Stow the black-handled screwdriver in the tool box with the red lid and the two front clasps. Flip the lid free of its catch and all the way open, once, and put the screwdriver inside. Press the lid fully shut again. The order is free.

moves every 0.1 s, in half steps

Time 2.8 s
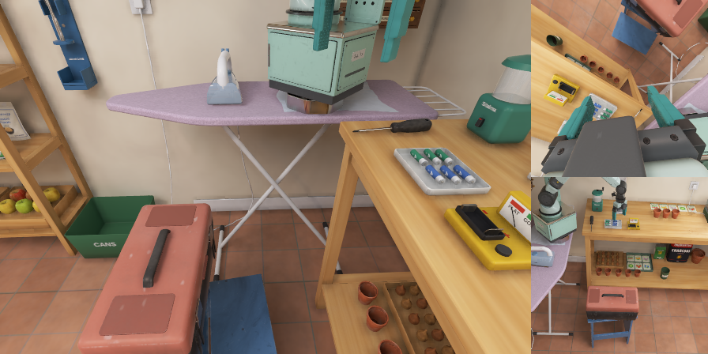C536 R532522356500600500426500568094e535420425

hold
Re490500501
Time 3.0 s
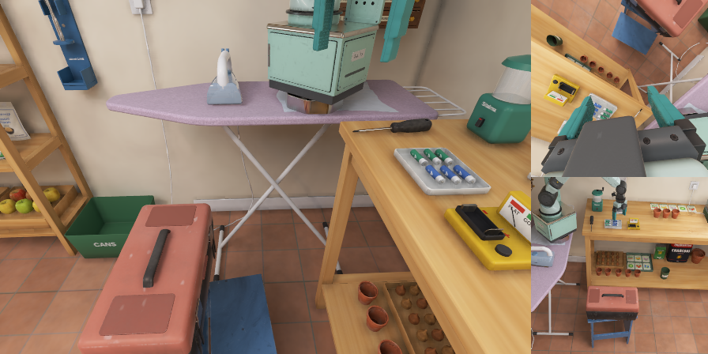C536 R532522356500600500426500568094e535420425

Re474500502
Re462502501
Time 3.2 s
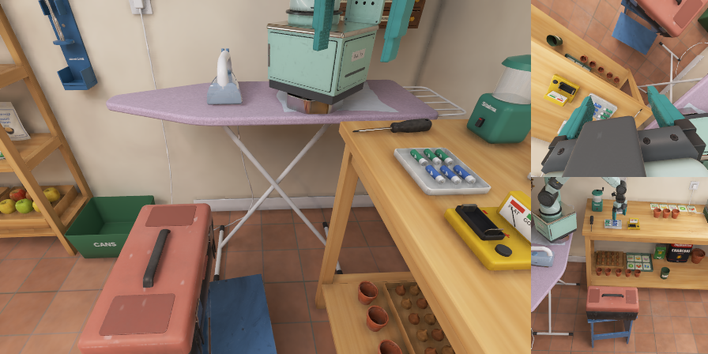C536 R532522356500600500426500568094e532420425

Re458504500
Re458504500
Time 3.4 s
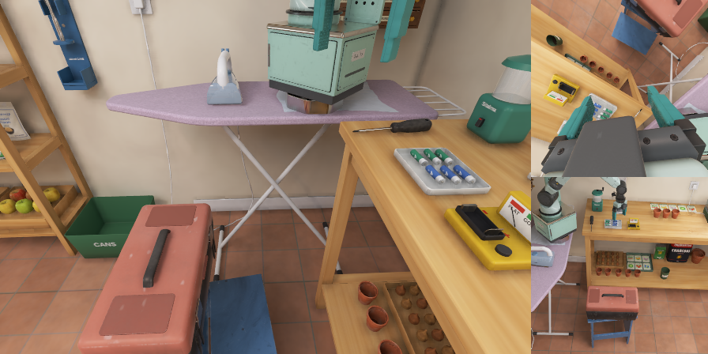C536 R532522356500600500426500568094e528420425

Re458506500
Re458508500
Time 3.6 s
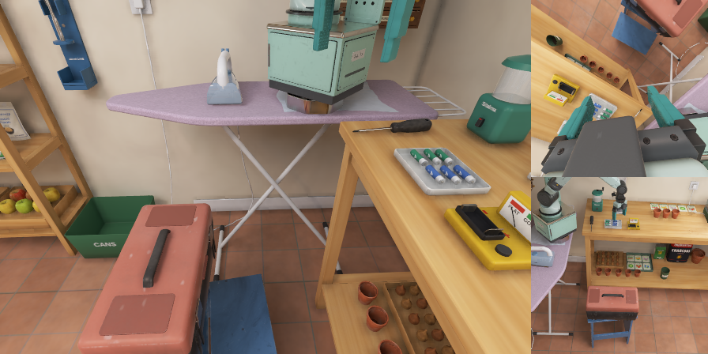C536 R532522356500600500426500568094e524421425

Re456510500
R498504500e458512498
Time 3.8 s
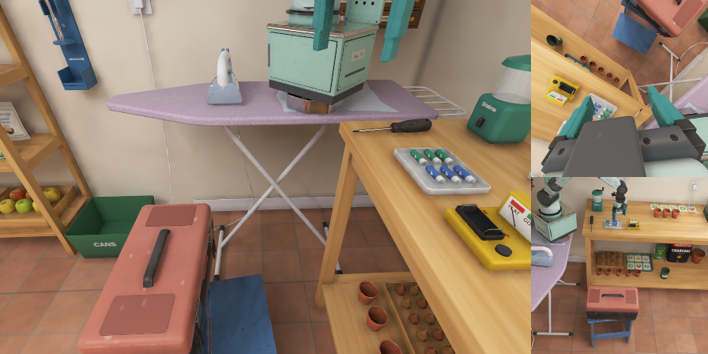C536 R532522355500600500426500568094e519422425

R478530504499490510500e475514492
R455562510498480520500e493516483
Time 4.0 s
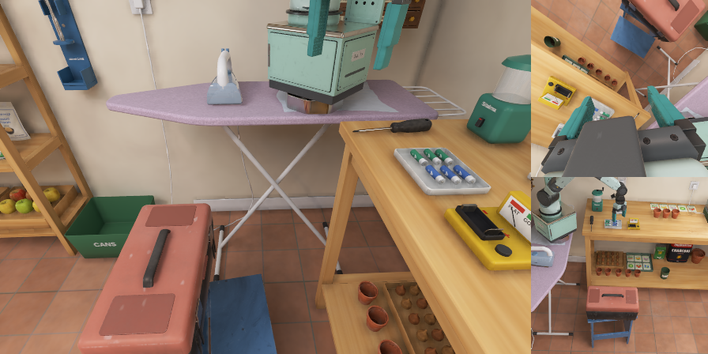C536 R528526356495600500423496564094e516423424

R445580513498476526500e506518476
R445580513498476528500
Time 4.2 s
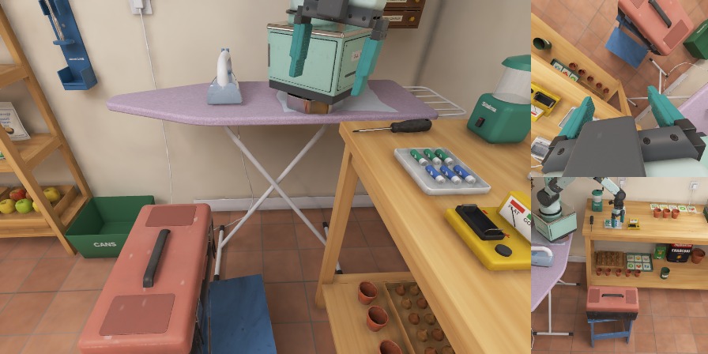C536 R522535357486599498418489557094e516425422

R445578511498476528500
R443580513498474528500
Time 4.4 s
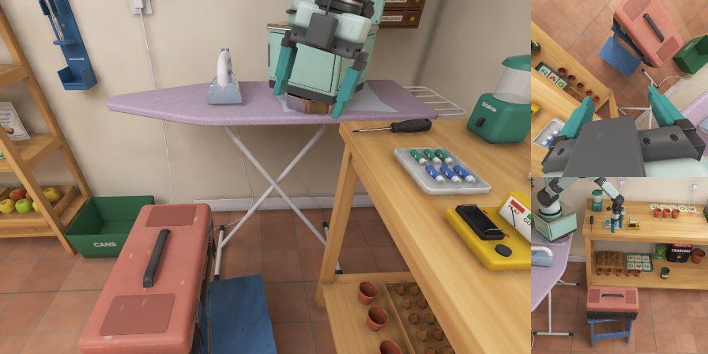C536 R516543359476597495415481549094e518428418

R445578511498474526500
R445576511498474528500
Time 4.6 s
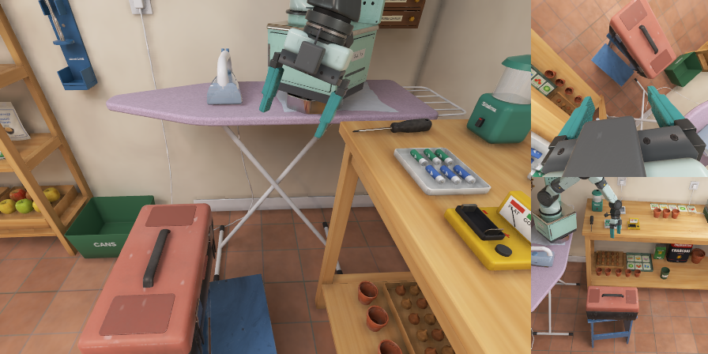C536 R510552360468594492413474541094e521431415

R443578511496474528500
R443578511496474528500e552548454
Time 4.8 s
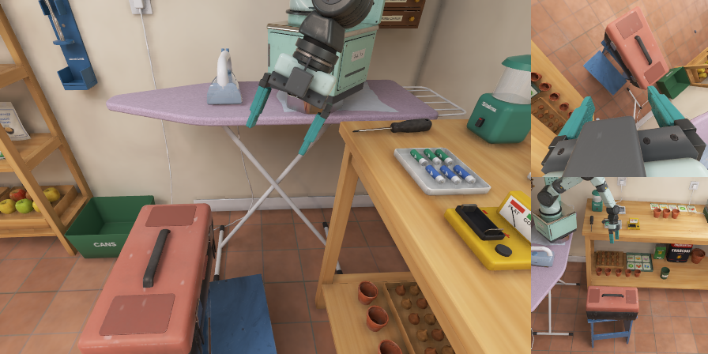C536 R504560361459590487412465533094e526435410

R445576511498476528500e556558453
R447576509498476528500e558570453
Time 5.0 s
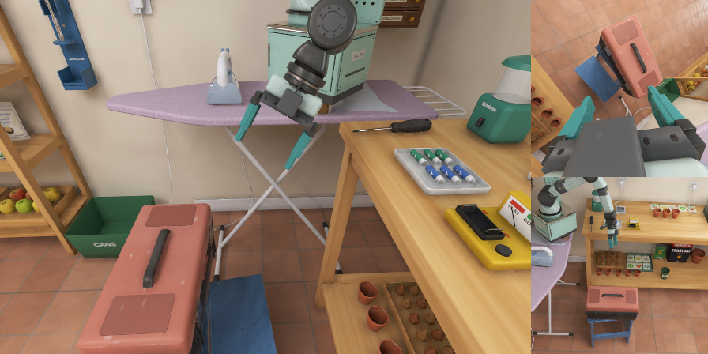C536 R498569362452586482414456525094e531441405

R445578509498476528500e542580454
R445574509496476528500
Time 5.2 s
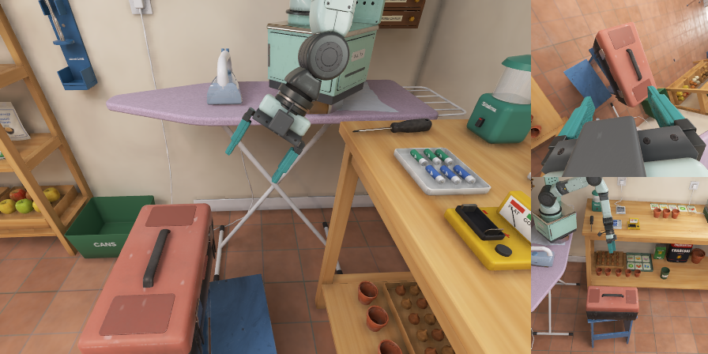C536 R492577363445581477416448518094e536450400

R447574507496474528500
R451572506496474528500
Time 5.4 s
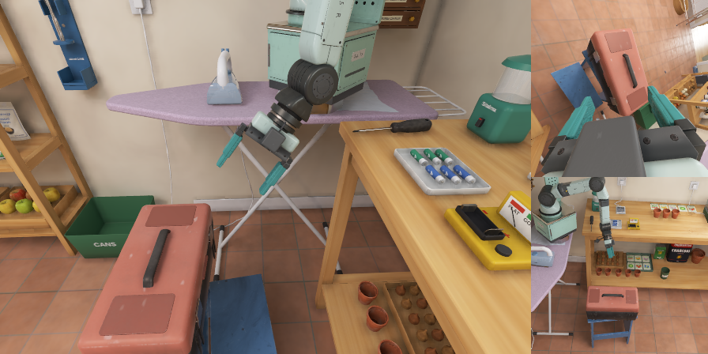C536 R487585364440575471421440511094e535459396

R455568504496474526500
R459568504496474526500
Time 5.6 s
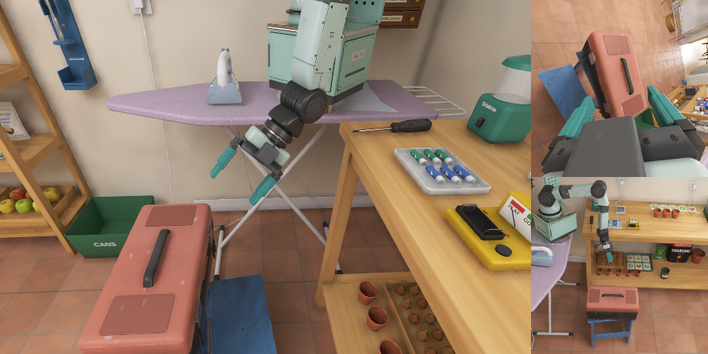C536 R482592365436568464426433504094e532469393

R464566503496476526500e500604482
R464566503496480526500
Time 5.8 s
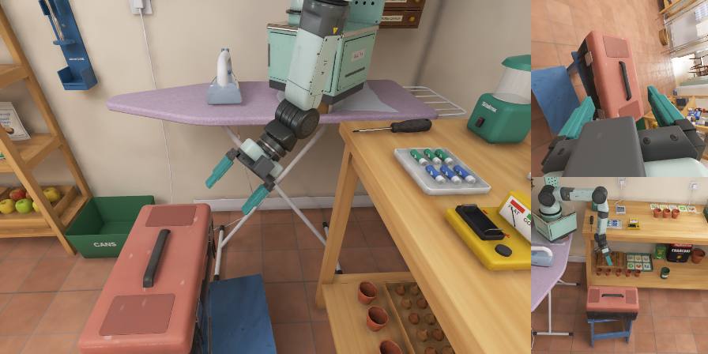C536 R478599365434562458432427499094e532480391

R463578505498486524500
R463590507498494522500
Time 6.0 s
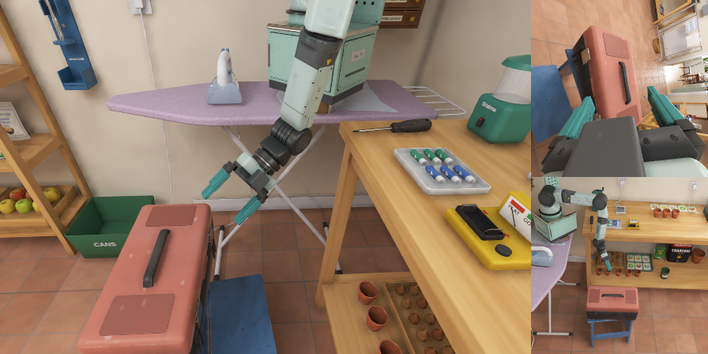C536 R474608366431556455439421496094e532492391

R469598505498500522500
R478598502498500522500e512636525
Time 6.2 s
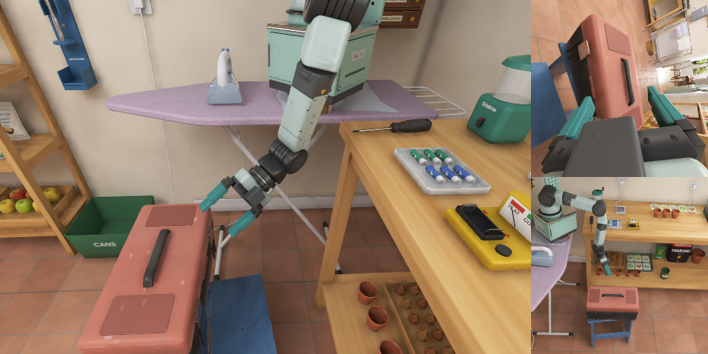C536 R471619366426550454445416497094e531506392

R482602500498500522500e511640537
R484598499498500522500
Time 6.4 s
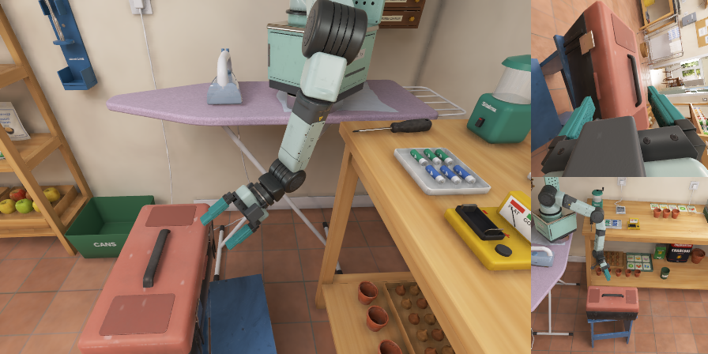C536 R469630366423544454452412497094e533521396

R490562501499500514500
R498526502499500506500
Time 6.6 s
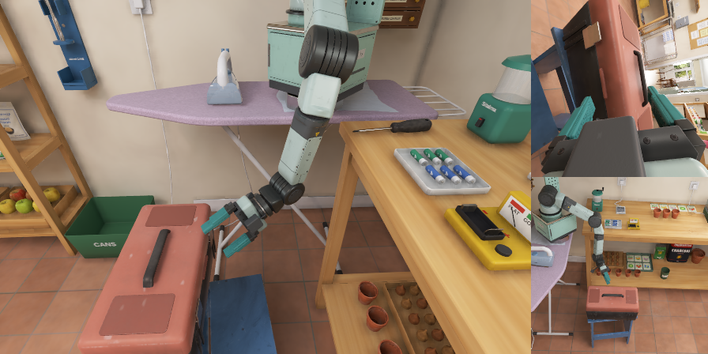C536 R469635366421540454456410498094e532532400

hold
hold
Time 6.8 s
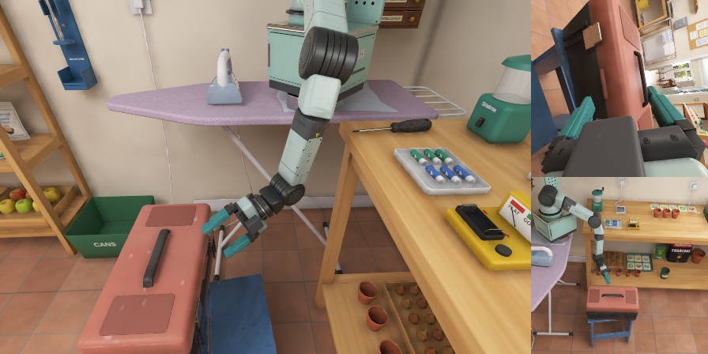C536 R469635366421540454456410498094e532532400

R485512491
R468524481
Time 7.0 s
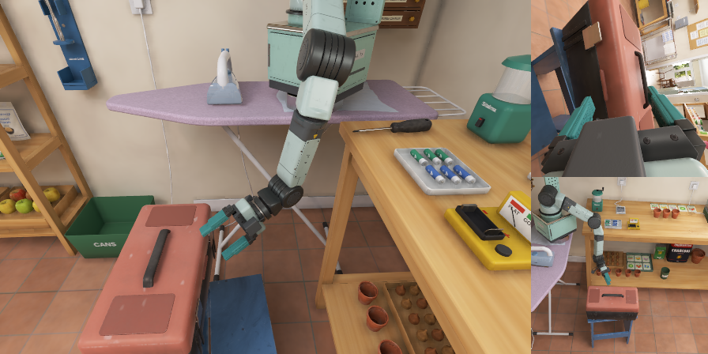C536 R467637365421540454456410498094e531534401

R462524481
R463518483
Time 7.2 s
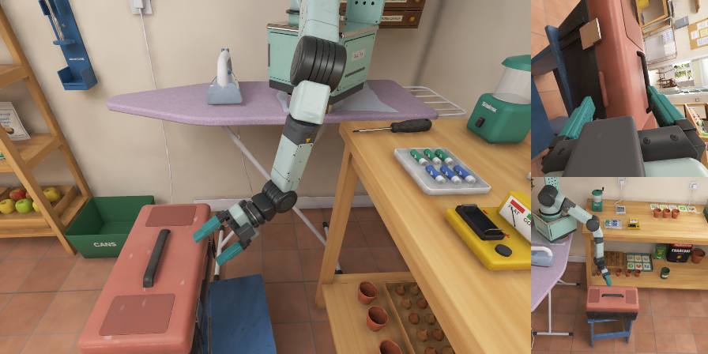C536 R463639362421540454456410498094e528537403

R465510483
R471500485
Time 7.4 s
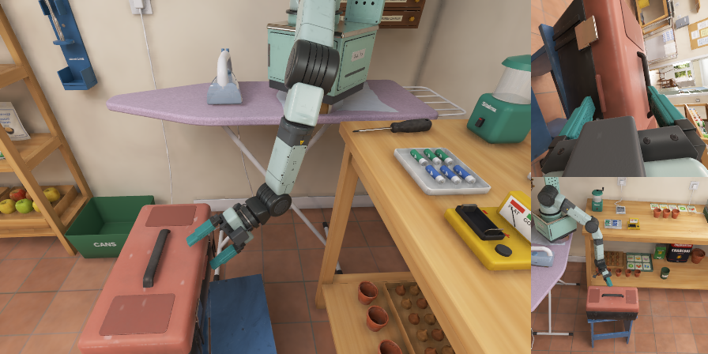C536 R459640361421540454456410498094e525539405

R481480492501500494500
R486462495499500486500
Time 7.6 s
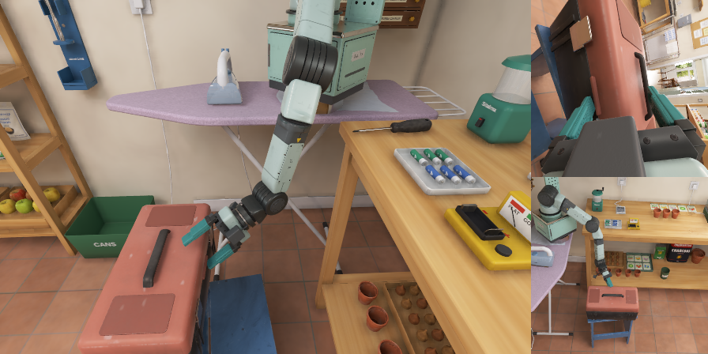C536 R457638360422542454453412497094e524537404

R484446495500500476500
R476438496501500468500
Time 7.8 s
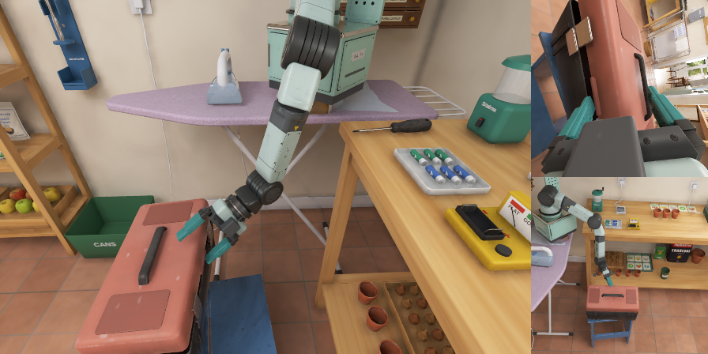C536 R456632360427550454445417497094e523528399

R468436497501502464500
R464438499501502462500
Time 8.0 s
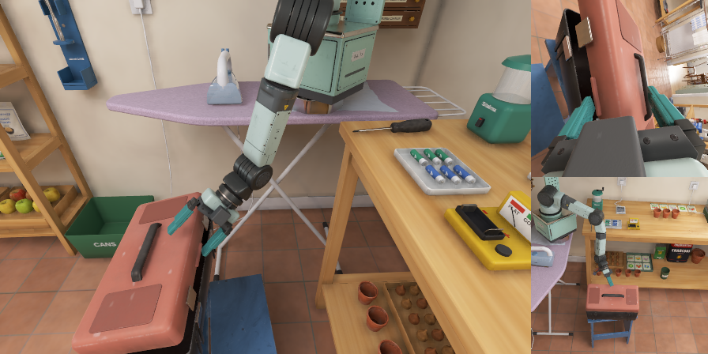C536 R453626360435561455433426497094e517516396

R460442498501500464500
R456448500501500464500
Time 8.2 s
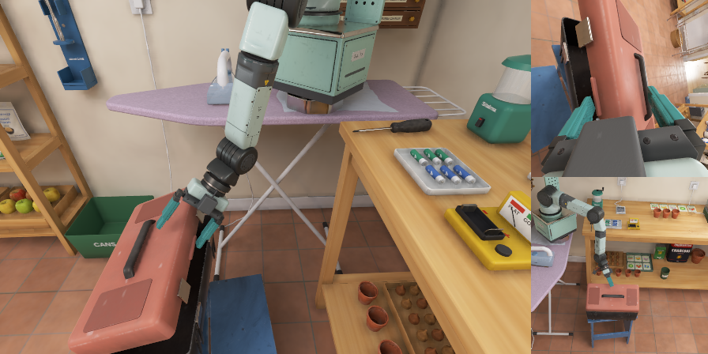C536 R449620360444570455423436496094e507504396

R458458502501502468500e356420560
R460464500500500472500e342438587
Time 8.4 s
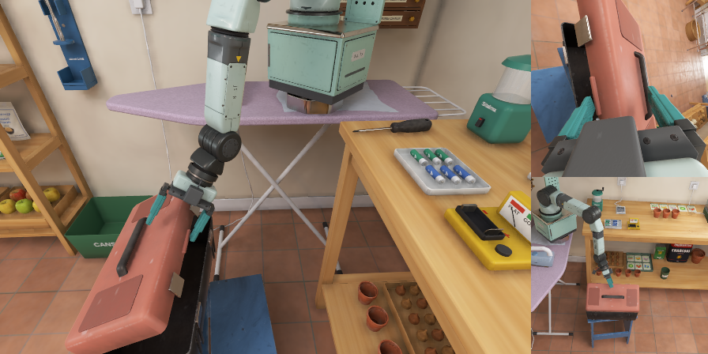C536 R445616360452576456416446497094e493495401

R454464496500500472500e363456594
R453464492501498470500e398470585
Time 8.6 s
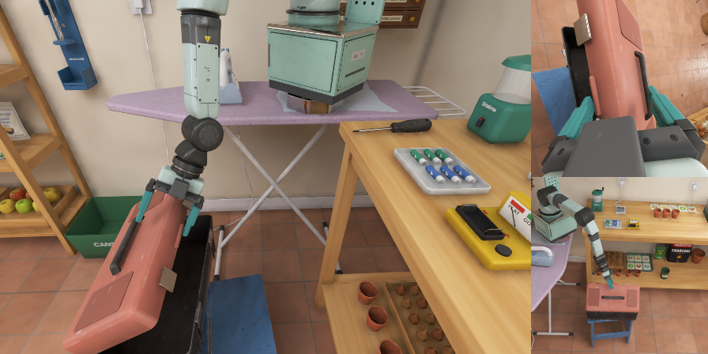C536 R441613360461581457411455496094e479490411

R442462493499500466500e417478579
R438466497499500462500e438490565
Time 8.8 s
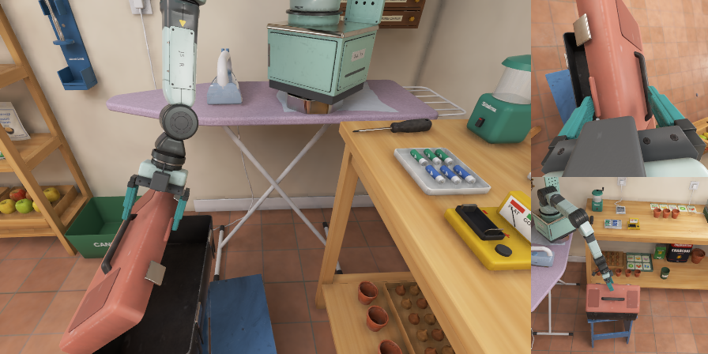C536 R435609359472586457406467496094e470488419

R432468498499500462500e460504545
R432472498501500464500e482518523
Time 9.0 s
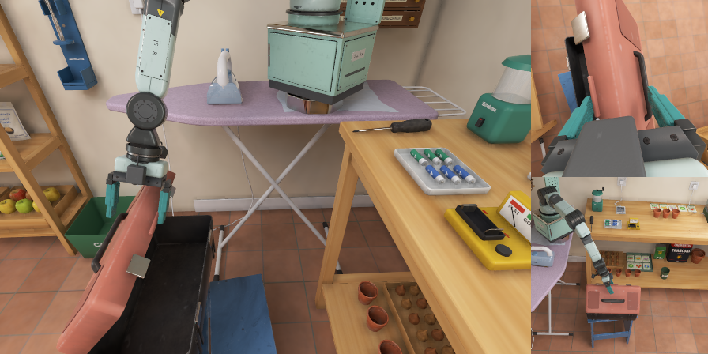C536 R428606359485589457402481496094e466488424

R430472496499500470500e495534506
R426472496500500480500e504544496
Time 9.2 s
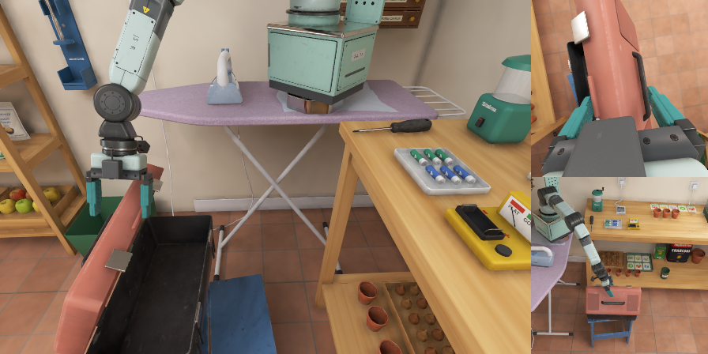C536 R421603359494590457400491496094e465491424

R426472496499500488476e507552495
R432476496e506558497
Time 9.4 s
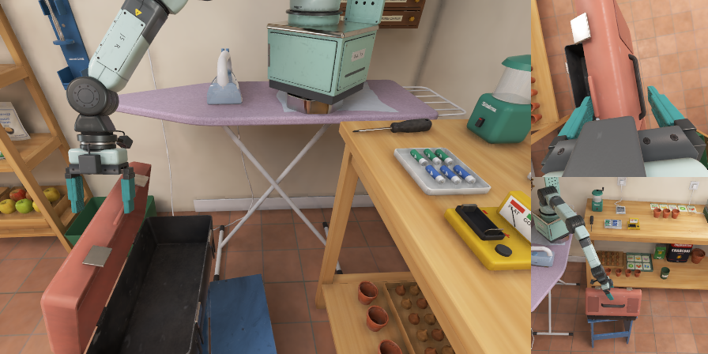C536 R413600358497590458400495496094e465496424

R448484495e506554503
R474492496
